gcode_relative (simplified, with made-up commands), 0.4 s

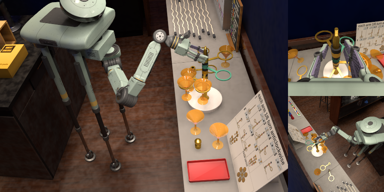R 806 -15 1193, 89 14 -43, 16 -99 0, 47. Base. Camera 1134 -1266 2209, -35 62 -70, 92 38 -12

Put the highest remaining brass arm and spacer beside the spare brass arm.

G91 G1 X3.9 Y1.1 Z-6.2
